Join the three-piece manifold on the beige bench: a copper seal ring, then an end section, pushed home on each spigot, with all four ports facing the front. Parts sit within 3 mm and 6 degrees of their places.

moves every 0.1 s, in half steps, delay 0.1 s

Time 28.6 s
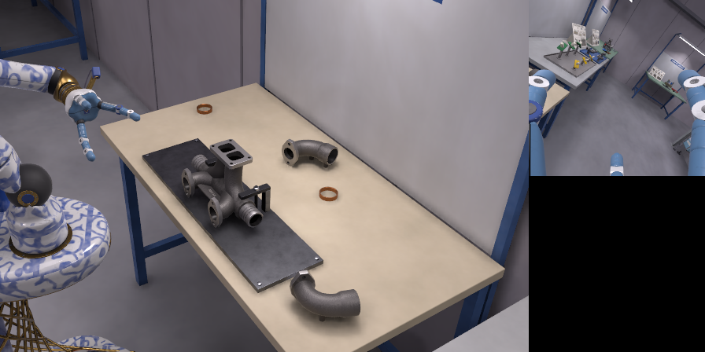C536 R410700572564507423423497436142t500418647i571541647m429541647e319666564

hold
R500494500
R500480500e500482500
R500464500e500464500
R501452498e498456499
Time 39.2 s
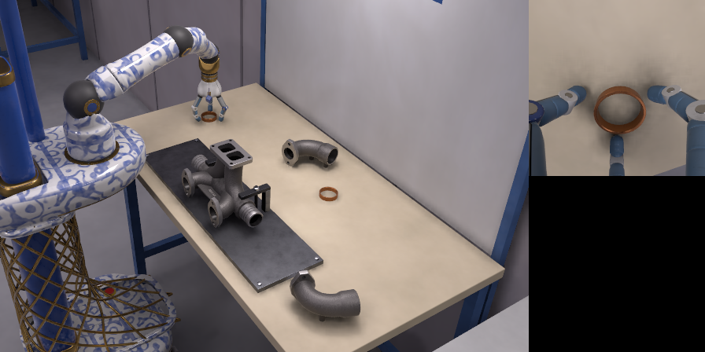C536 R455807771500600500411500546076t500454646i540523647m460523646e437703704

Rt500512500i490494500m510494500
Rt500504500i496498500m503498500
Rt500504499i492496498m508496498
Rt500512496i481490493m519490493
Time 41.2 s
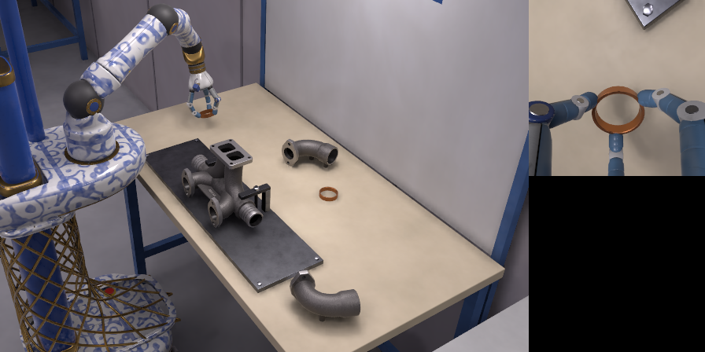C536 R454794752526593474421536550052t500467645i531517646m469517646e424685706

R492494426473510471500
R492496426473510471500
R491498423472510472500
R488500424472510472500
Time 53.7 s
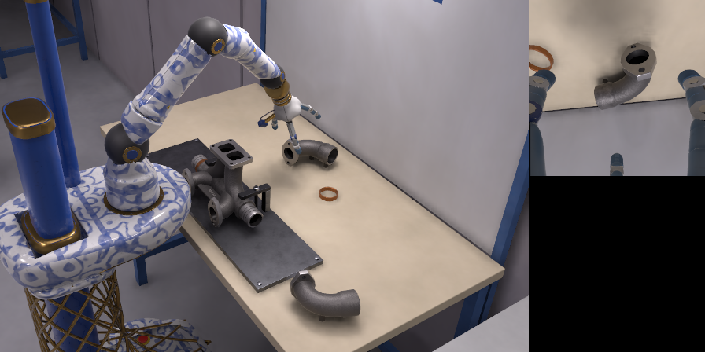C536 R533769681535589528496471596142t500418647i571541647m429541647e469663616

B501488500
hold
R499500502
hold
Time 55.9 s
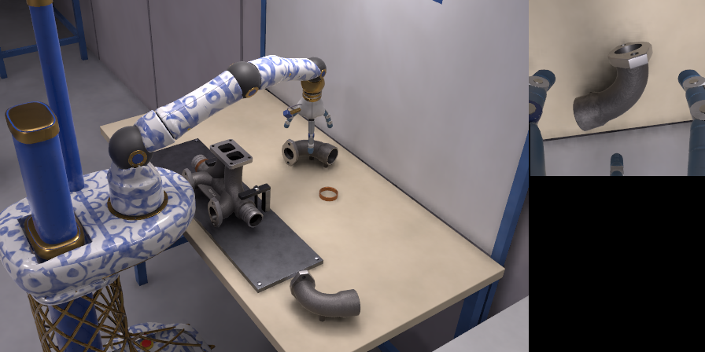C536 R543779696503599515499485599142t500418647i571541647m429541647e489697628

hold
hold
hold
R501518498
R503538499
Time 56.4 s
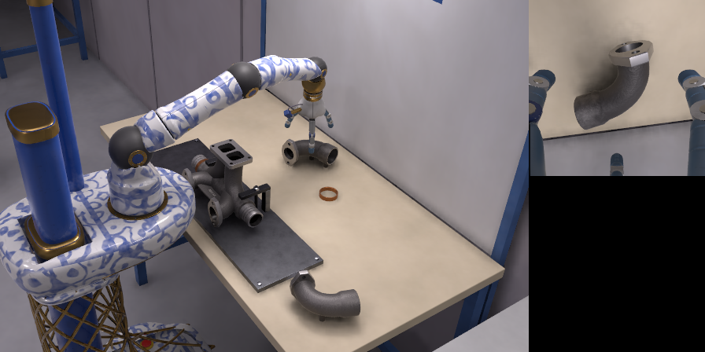C536 R543779696503599516499484599142t500418647i571541647m429541647e489697628

R506550501
R505552503
R502554504
R502552508
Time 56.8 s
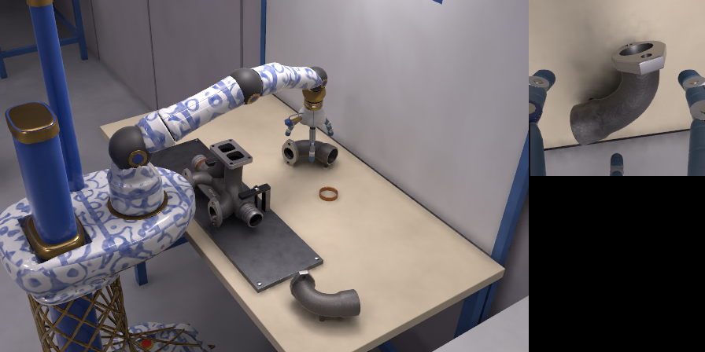C536 R544788696502599515499485599142t500418647i571541647m429541647e490703630

R502544508
R501534505
R499520502
hold
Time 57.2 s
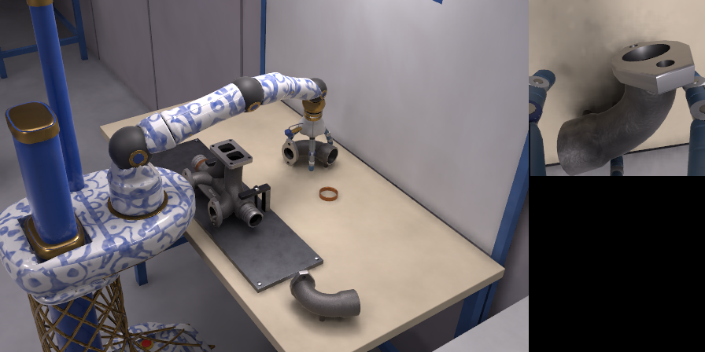C536 R544798698502599515499485599142t500418647i571541647m429541647e491710632

R500500500
hold
Rt500502499i501501498m499501498
Rt500507502i500500498m501499499
Rt500523507i500500499m502499500
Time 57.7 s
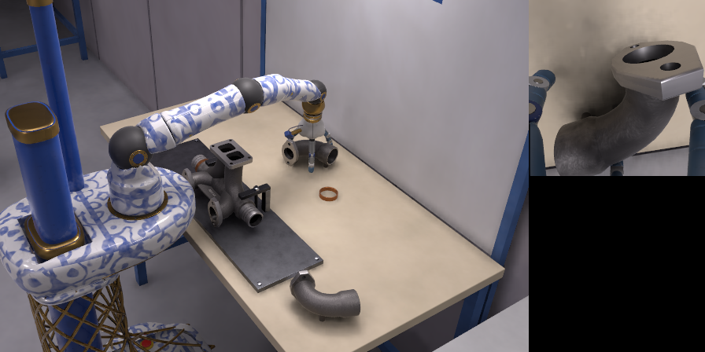C536 R544799698503599515499485599142t500418647i571541647m429541647e491710632

Rt500523506i496498500m505497501
Rt500523505i495497501m505497501
Rt500524502i495497501m505497501
Rt500524501i495497501m505497501
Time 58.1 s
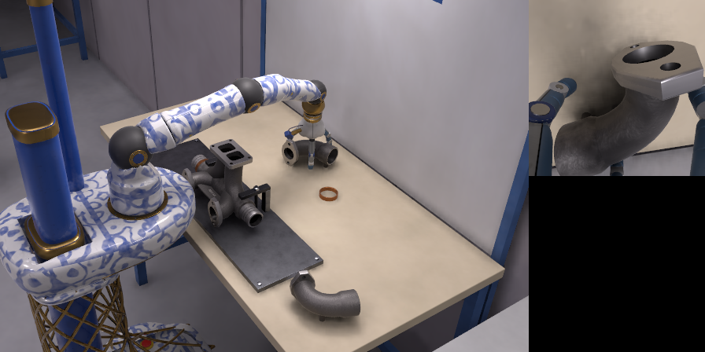C536 R544799698503599515499485599123t500445653i567539646m434538647e491710632

Rt500524499i495497500m505497500
Rt500523497i495497500m505497500
Rt500523495i494496501m504498500
Rt500520494i492495501m505497500
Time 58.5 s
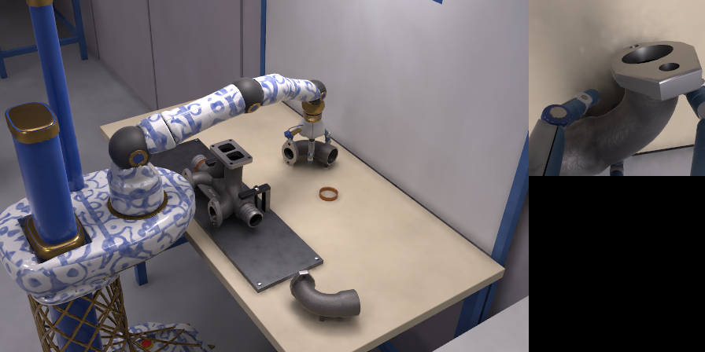C536 R544799698503599515499485599096t500475652i564537646m440535647e491710632

Rt500513495i490493502m505497500
Ri490493502
Rt500507497i493496502
Rt500516492i479488503m518490502
Rt500524485i465480500m532481499
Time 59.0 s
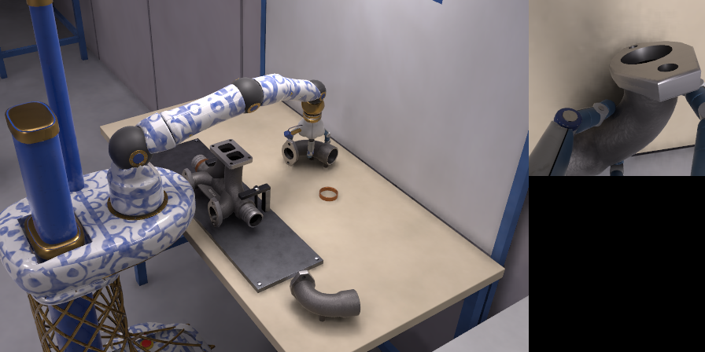C536 R544799698503599515499485599081t500491647i561536646m443534647e490710632

Rt500526483i460476498m537478497
Rt500525484i461476498
hold
Rt500524485i463477499
Rm535477497
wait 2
R501480498
R500464500
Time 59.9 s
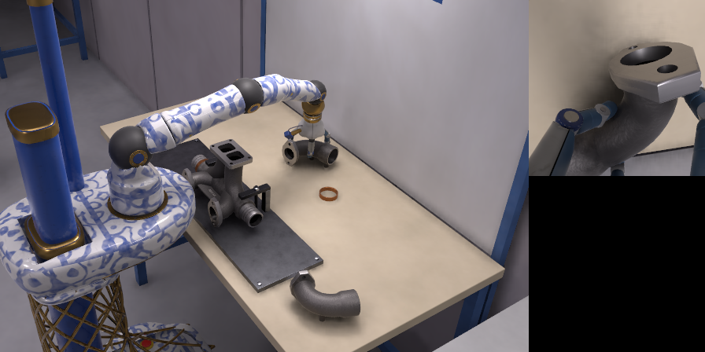C536 R544799698502599515499485599080t500491647i560535647m443533647e491710632

R492456502
R477458503i464480499m535479497
R449458505
R425464510
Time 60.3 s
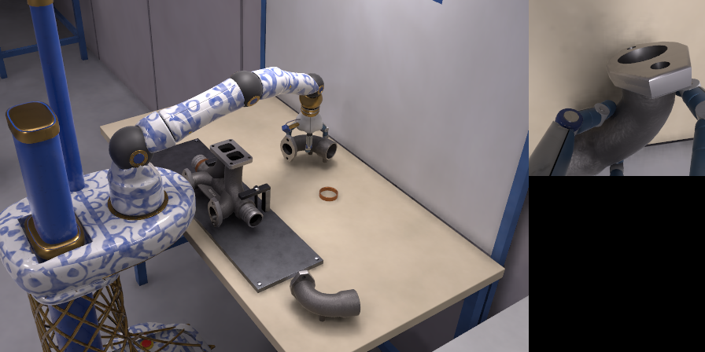C536 R539792699503599515499485599078t500490648i558534647m444533647e489701631

R406472510500500500500
R400480509499502502500t500526483i468480498m534478496
R400480509499504502500
R400480509497506501500
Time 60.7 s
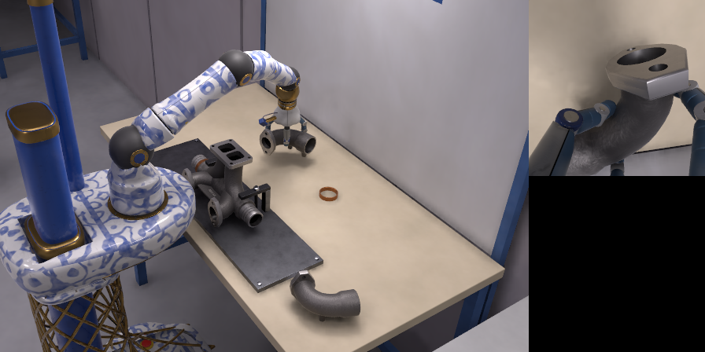C536 R519789702504599515500485599078t500490648i557534647m444533647e482686631

R399480506496506502500t500525484m533477497e463456511
R399482506496508502500
R400484505499508502500
R397484503499506502500
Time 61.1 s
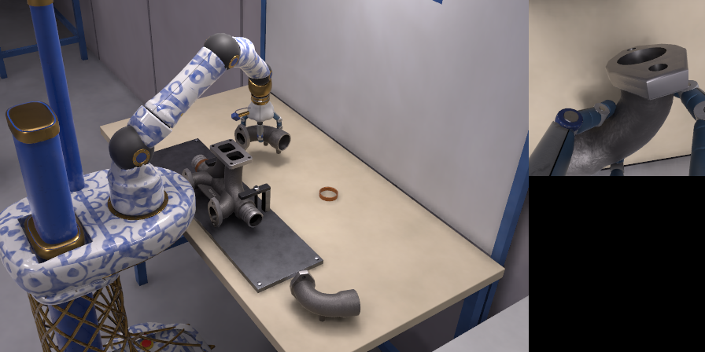C536 R498787704504599513506487599078t500490648i557534647m444532647e472677634

R397484503497506501500i469479498m533477497
R400484502497508501500
R401486500497508501500
R398488497496506502500
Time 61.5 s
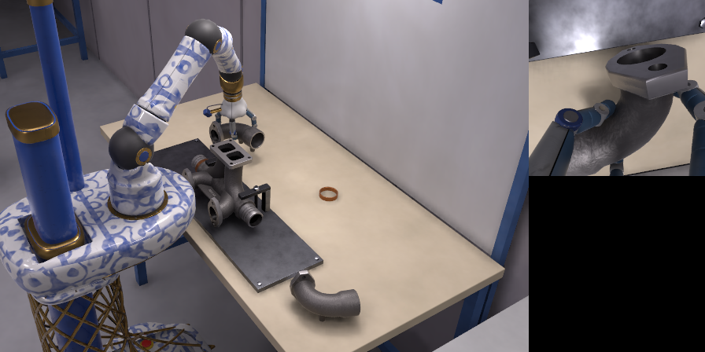C536 R477786705505599511511488599078t500490648i557534647m444532647e460670638

R399488495496506502500
R400490493497508501500
R399490488497508501500
R401492484499508502500t499525484i470479498m532476496
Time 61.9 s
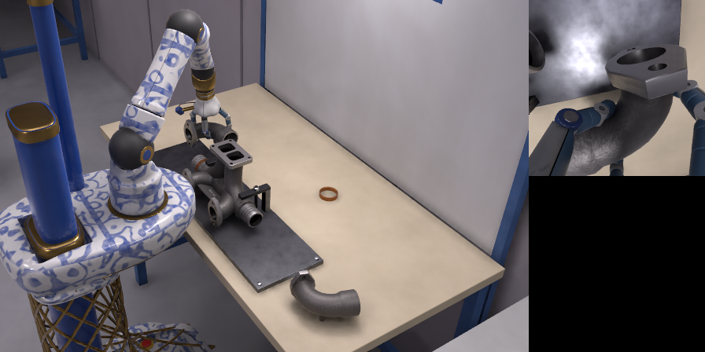C536 R455785703505599509517490598078t500490648i557534647m444532647e448665641

R402496478499506502500
R408500472497506501500
R424506463497506501500
R445512459t499526484i471479498m532477497
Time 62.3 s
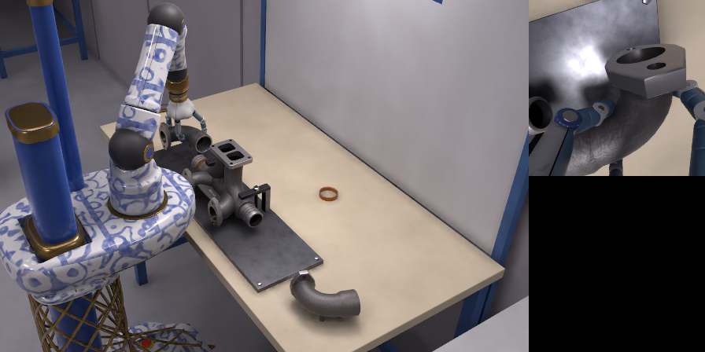C536 R437786699505600508521491597078t500489648i557533647m444531647e440663642

R474516464500502500500t499526484
R495516476t499526484i472479498
R503508488t499526484
Rt498526484
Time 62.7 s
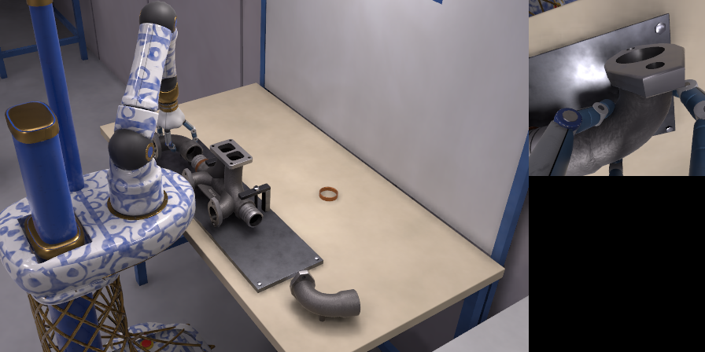C536 R433792693505600507523492597078t500489648i557533647m444531647e435662643

Rt498526484
Rt498526484i473479499
R501492498t498526484
R504494498t498526484m532476497
R506496494501500503500t498526484i473480499
R507498492502500504500t498526484
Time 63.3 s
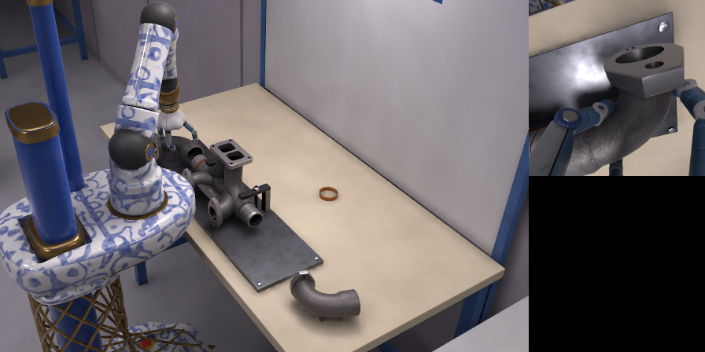C536 R433792693505600507523492597078t500489648i557532647m444531647e436663643

R507498492t498526485i474480499
R507496492t498526485
R506496494502500501500t498526484
R506498494503500502500t498527484
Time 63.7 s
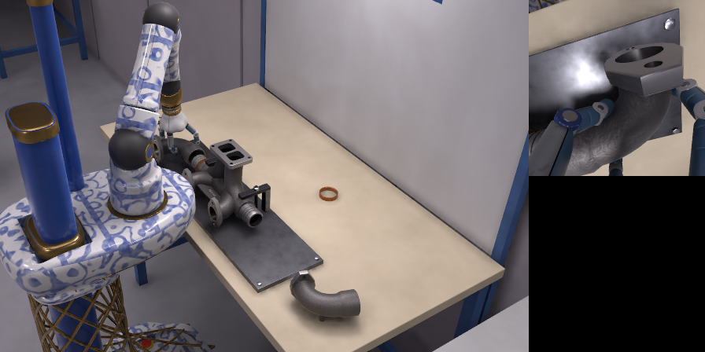C536 R434793692504600508523491597078t500488649i557532647m444530648e437663642

R505498491t498527484i474481499m531476497
R505494491501500503500t498527484
R505492491t498527484i475481499
R506492490t498527484
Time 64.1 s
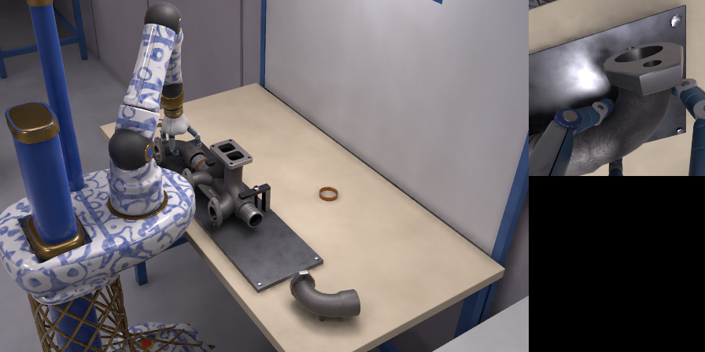C536 R435794690502600509523491597078t500488649i557531647m444530648e438663642

R507492488t498527484
R507492488t498527484
R506492490t498527483i476481499
R506492490t498527483
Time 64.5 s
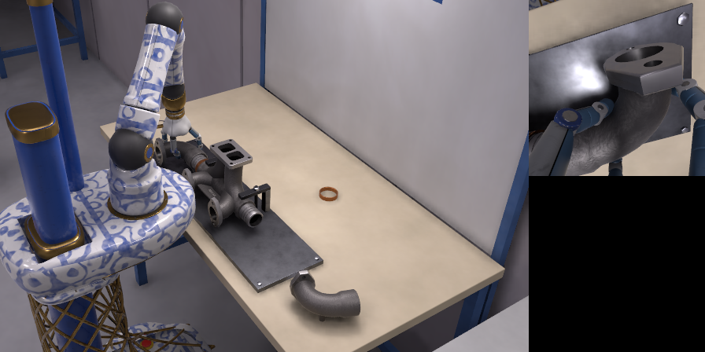C536 R437794688502600509523491597078t500488649i557532647m444530648e439662641

R506492490t498527483m531476496
R506492490t498527483
R506492490t498527483i477481499
R506492490t498527483
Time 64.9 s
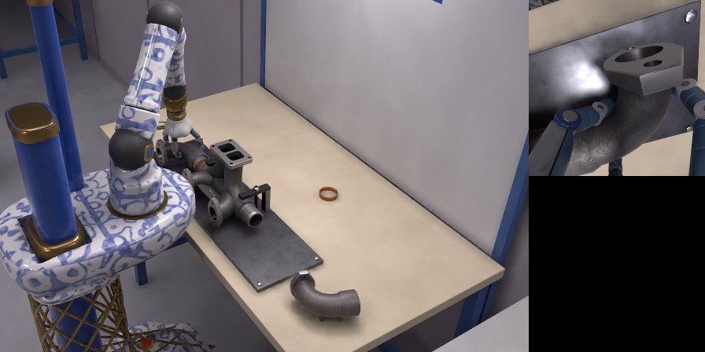C536 R438794686502600509523491597078t500488649i557532647m444530648e440661640

R506494490t498527484m531475497
R508494491t498527484
R506492490t498527484
R506492490t498527483i478481499
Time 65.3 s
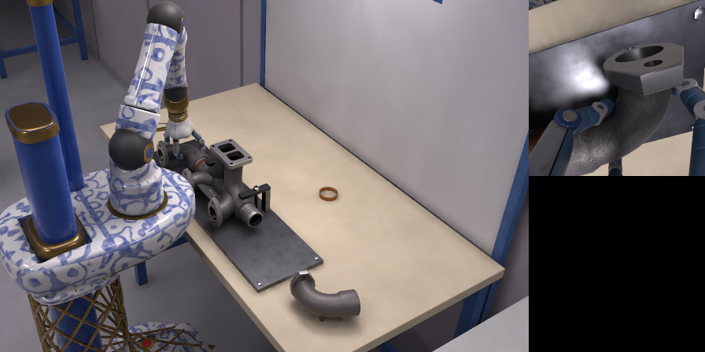C536 R439794684502600509523491597078t500487649i557532647m444529648e440661639

R506494490t498527483
R506494490t498527483
R506492490t498527484i479481499
R508492491t498527484
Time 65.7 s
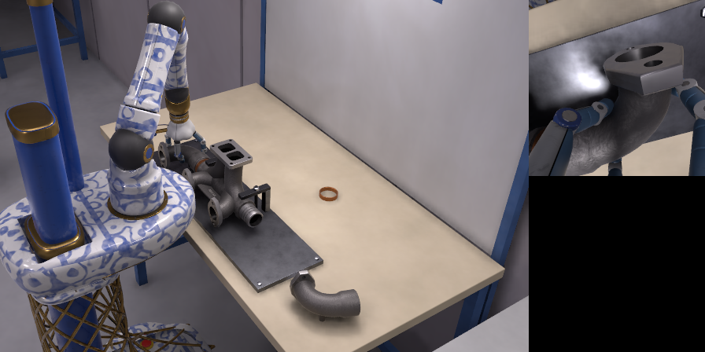C536 R441794682502600509523491597078t500487649i558531647m444529648e441660638

R506494490t498527484
Rt498527484
Rt498527484i479481500m531475496
Rt498527484
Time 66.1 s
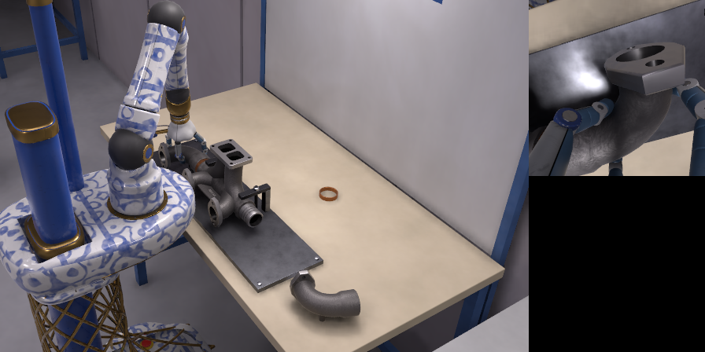C536 R441794682502600509523491597079t500488649i558532647m444530648e441660638

Rt498527484
Rt499510494i504502501m505495502
Rt500492498i507504499m492504499
Ri509505498m490505498
Rt500492498i511505497m486505497
R501506498500500500500t500488500i510504497m491504498
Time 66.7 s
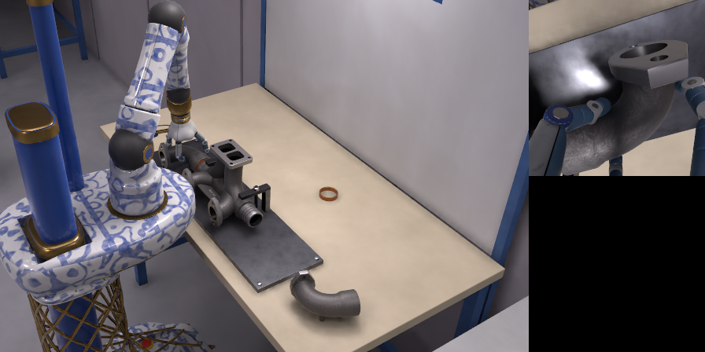C536 R442793681502600509523490597094t500482647i566537646m438534647e441659637

Rt500484502i505503499m495504500
Rt500482502i503503499m497504499
Rt500481501i502503499m496504499
Rt500483499i503503499m495504498
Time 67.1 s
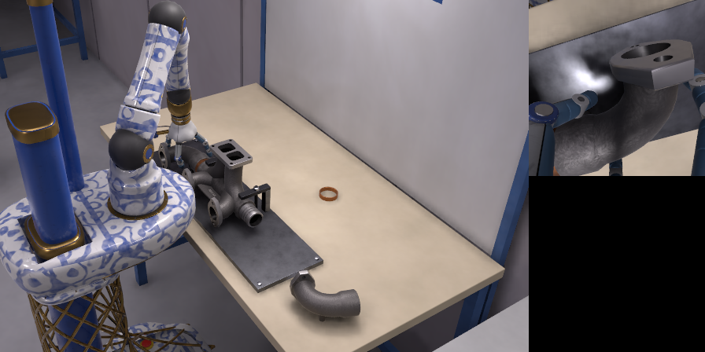C536 R442794681502600509523490597120t500461648i574541644m429540645e441660637

Rt500483498i503503499
R500500500t500488499m496504499
Rt500494499i502502499m496503498
Rt500499500
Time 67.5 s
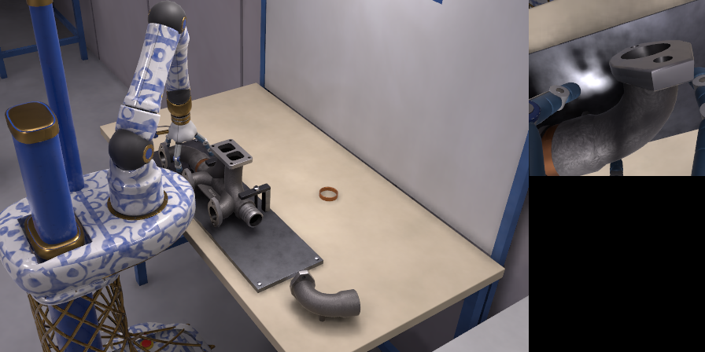C536 R442794681502600509523490597139t500445647i577544643m424544644e441660638

R500496500t500492500i491495504m508495503
R499474497t500497500i486492504m514492504
R499450495i483490503m517491503
R504430493501500498500t500501500i488493501m513493501
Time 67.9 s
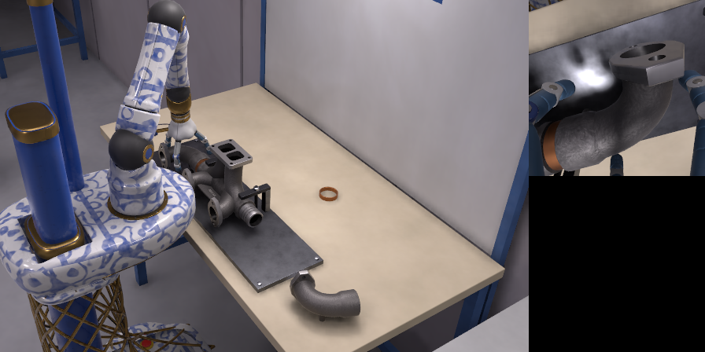C536 R442789680502600510523490597123t500441647i565538647m435537647e441657633

R511422497502502497500i490494500m511494500
R538428506503506495500i490494500m510494500
R567440516506512494500t500488500i490494500m511494500
R593456519506516494500i489494500m510494500
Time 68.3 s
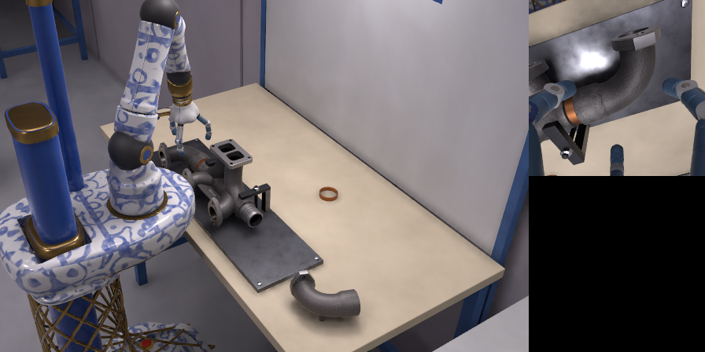C536 R449774681507599512527486595105t500439647i552530647m448530647e440650622

R603470518506516494500i489494500m510494500
R609480515504516493500t500505500i497498500m503498500
R612488509504516493500t500519500i487493499m513492499
R614496503506516494500t500510500i497498500m503498500
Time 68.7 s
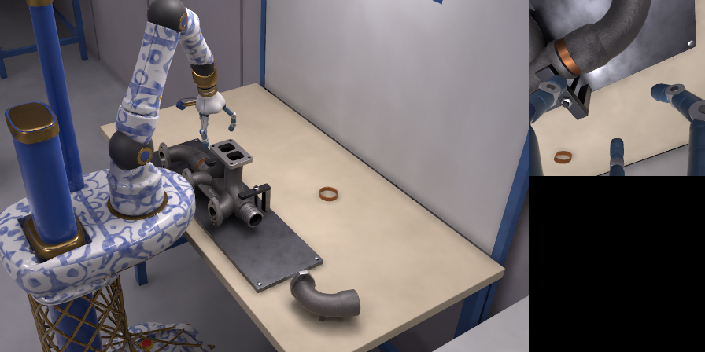C536 R472769684512598514538482591092t500437647i543525647m457525646e446651620

R614500499505516496500t500509499i497498500e549518496
R612504493504516498500t500508499
R612508491503516499500t500505500i493496499m506496499
R613512484502516501500t500514499i481489495m520489495
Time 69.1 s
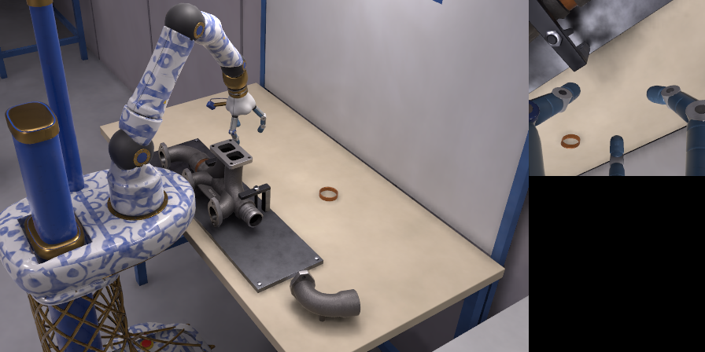C536 R497770683515598515548480586078t500449646i539523646m460523646e457656620

R611514479501516503500t500503500i502501500m499501500
R608516472499514502500t500502500i507504501
R606520469498514503500
R603524465497516505500
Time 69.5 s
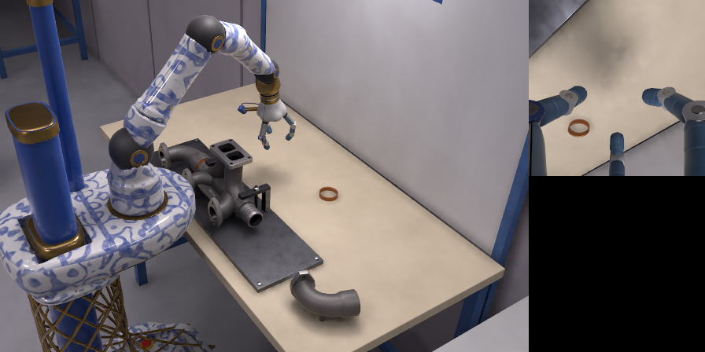C536 R520774677514598512557482580075t500453646i539522646m461523646e470664619

R605526459496516507500
R599528453495514509500
R596532449493512508500
R591538446493506508500
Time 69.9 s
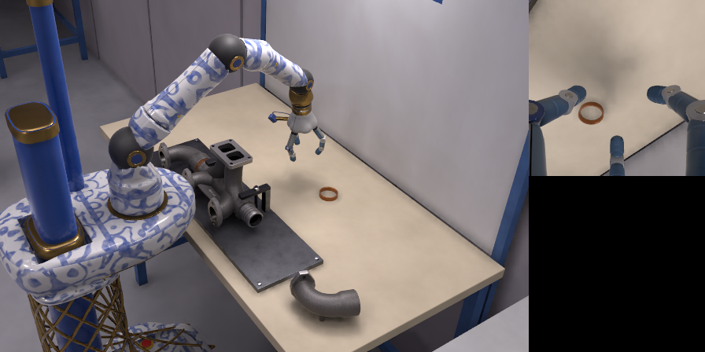C536 R541780666508599506566490574077t500453647i540523646m460524646e483676617

R586544443493502508500
R571548444493500508500
R555550453494500506500
R533548471495500504500
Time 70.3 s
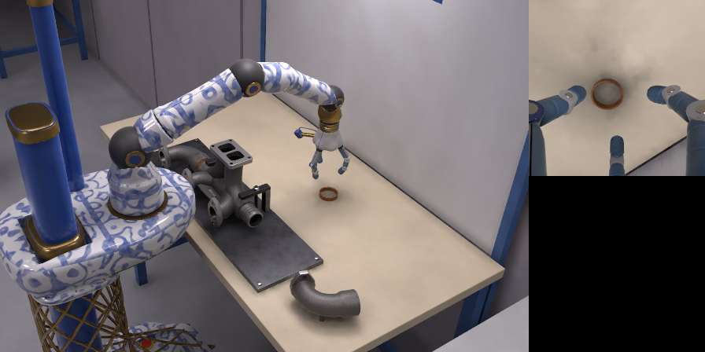C536 R556790655501600501567498574078t500453647i540523646m460524646e493692615

R515540486
R502522497
R500506500500500500500
hold
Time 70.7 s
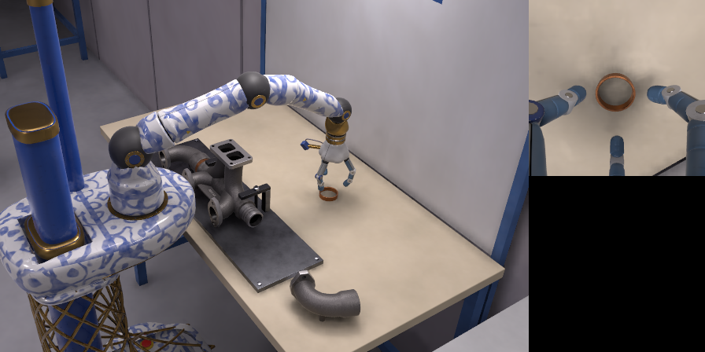C536 R558795653500600500567500574078t500453647i540523646m460524646e495698616

hold
R498514496
R497530494
R499540495
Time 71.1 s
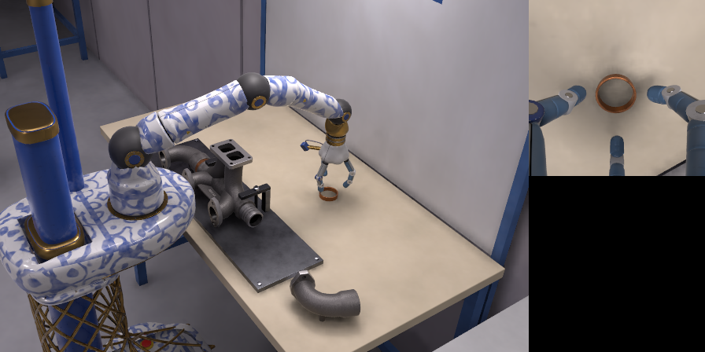C536 R558798652500600500567500574078t500453647i540523646m460524646e496699616

R499540497
R500534500
R500528500
hold
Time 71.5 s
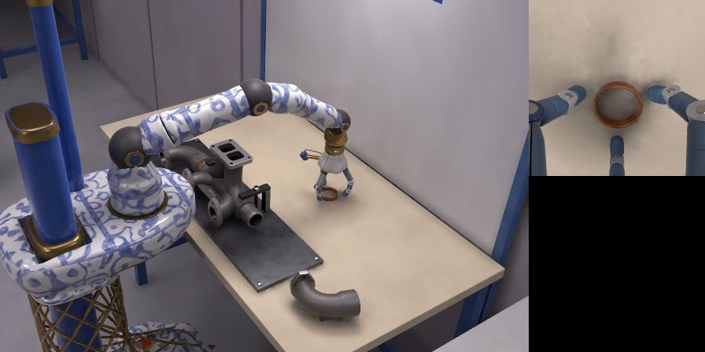C536 R558806652500600500567500574078t500453647i540523646m460524646e497704616

R498504499
hold
hold
R501500498t500503500i498499500m502498500
Rt500508500i493496500m507496500
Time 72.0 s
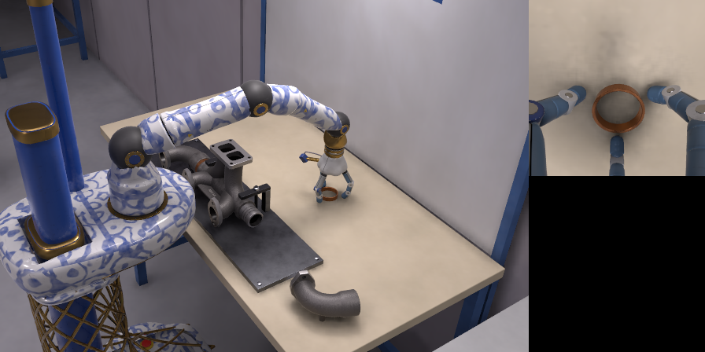C536 R557807652500600500567500574077t500453647i540523646m460524646e497704616

Rt500512500i490494500m510494500
Rt500512500i490494500m510494500
Rt500504500i497498500m503498500
Rt500507498i491494497m509495497
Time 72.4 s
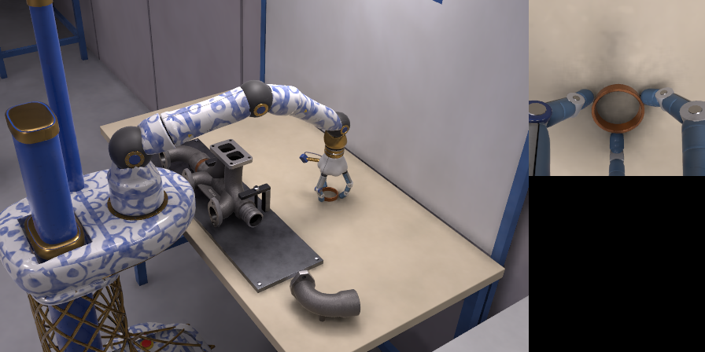C536 R557807652500600500567500574057t500464647i532519647m469518647e497704616

Rt500516494i479487492m520489492
Rt500525490i469482485m530483485
Rm529484486
Rm528484487
Ri470482485
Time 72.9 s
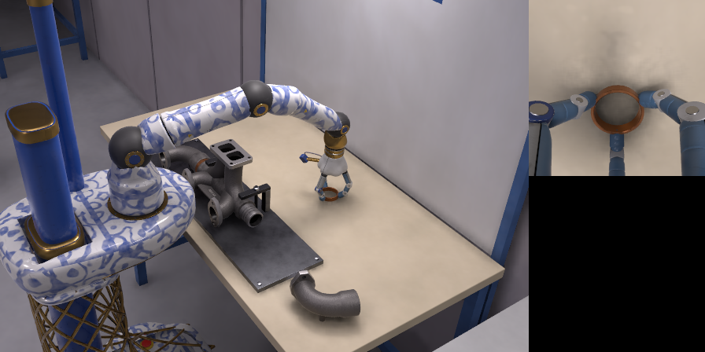C536 R557807652500600500567500574052t500466646i530518646m471517645e497704616

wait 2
Rt500482500i511506501m489507501
Rt500481500i513507501m488507501
Rt500480500i513508501m487508501
Rt500488500i512508500m488507500
Rt500500501i504503500m494503500
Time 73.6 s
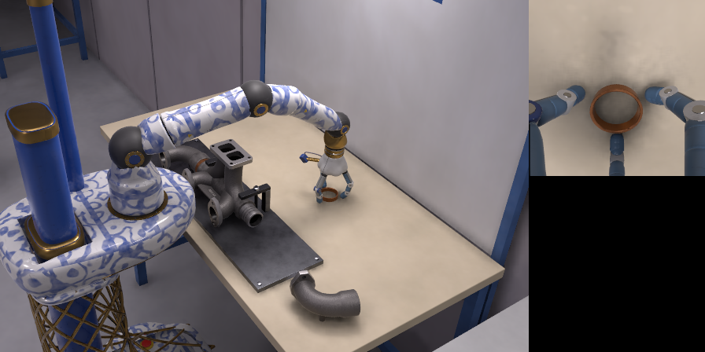C536 R557807652500600500567500574082t500447646i542524647m460523646e497704616

Rt500505501i500500499m499501500
Ri498498500m501499500
Ri498498500
Rm501499500
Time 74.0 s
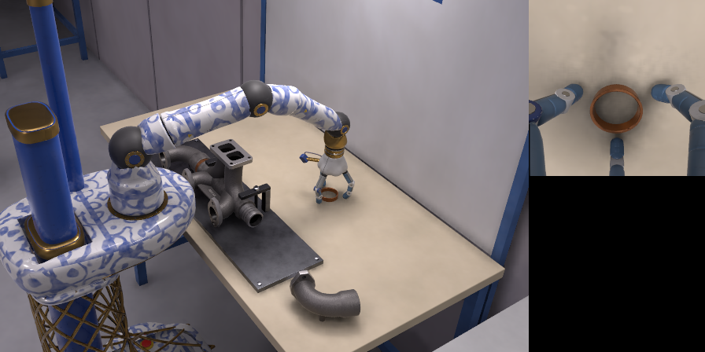C536 R557807652500600500567500574083t500451647i543525647m457525646e497704616

Ri499499500
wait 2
R500478500499500497500t500494500i505503500m495503500
R499458495500500496500t500489500i510506500m490506500
R496446470502506489500t500484500i514508500m486508500
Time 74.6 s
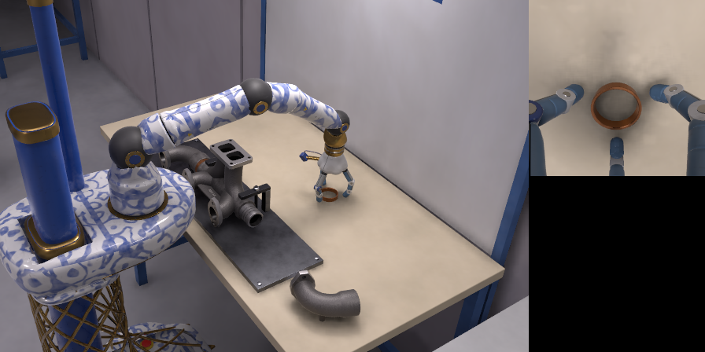C536 R557802652502600500567499574091t500446647i546527647m454527647e496699616

R495448441503512483500t500483500i516509500m484509500
R490452418503518479500t500484500i516509500m484509500
R487460402505520480500t500483500i516509500m485509500
R488466396505522480500t500489500m490506500
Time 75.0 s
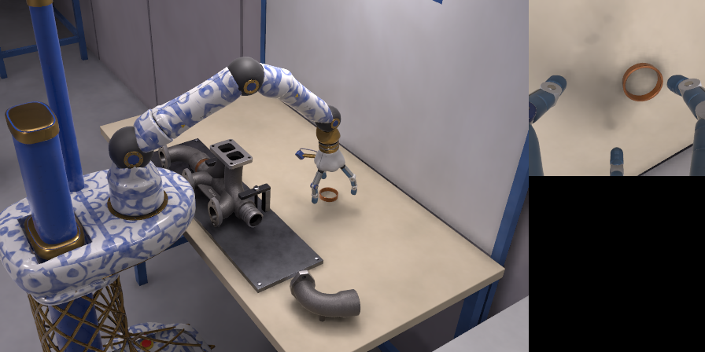C536 R556793636516599502574486566135t500425647i566538647m434538647e489680607

R489470395506522482500m495503500
R489472395504522486500t500497499
R489476392504524489500t500499500
R488476394505524491500
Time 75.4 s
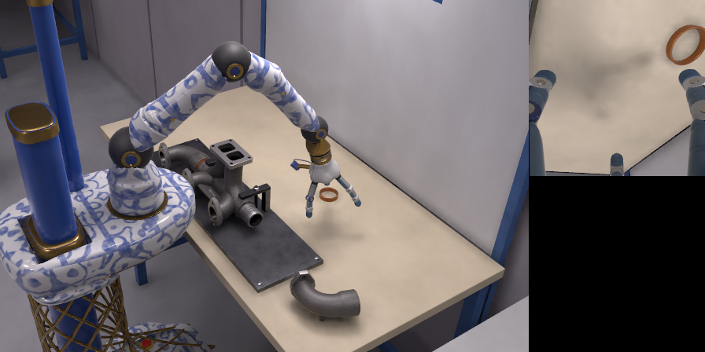C536 R553786613529596503582474551142t500418647i572541647m429541647e481668597

R489478395503522495500
R492478394503522499500
R492480394503524502500
R490480393501524505500
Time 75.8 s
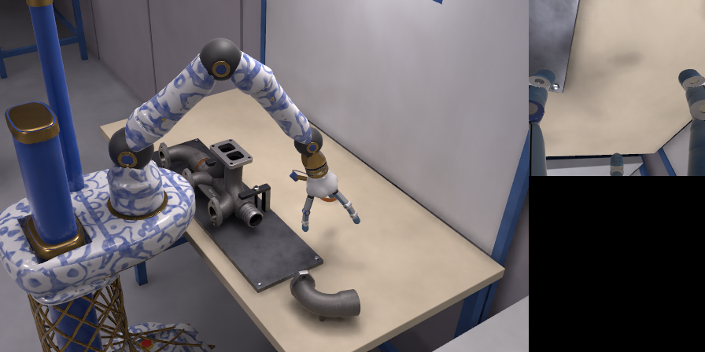C536 R551782593531595501588471538142t500418647i572541647m429541647e478663588

R490480393499524509500
R492482394499524513500e494500450
R495482393497524517500
R493484392496524519500
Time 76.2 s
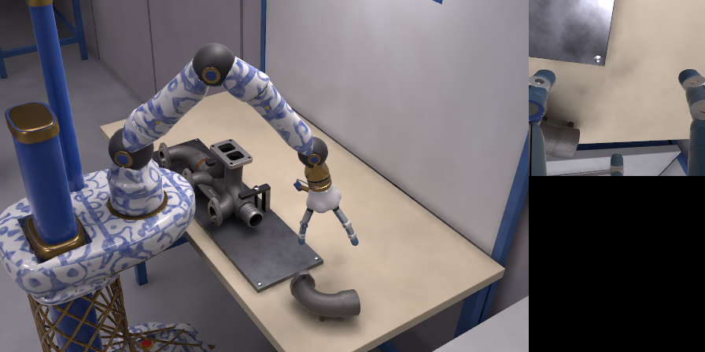C536 R548778567522597495596479519142t500418647i572541647m429541647e475662575

R492486394495526520500
R494488395493526524500
R495492398490524525500
R494502411492514521500
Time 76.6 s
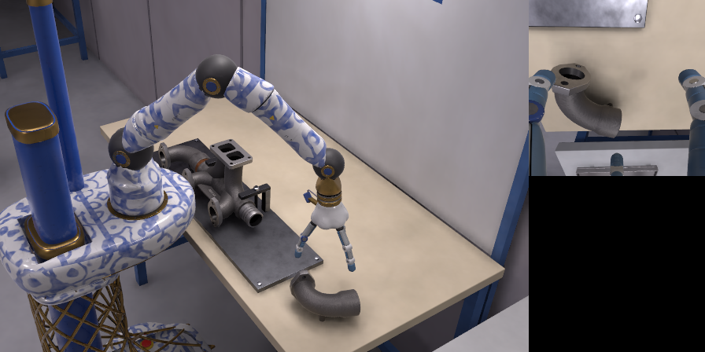C536 R546775547507599490600494504142t500418647i572541647m429541647e477665570

R495510428493506517500
R496520454496502511500
R498524480497500505500
R499518495
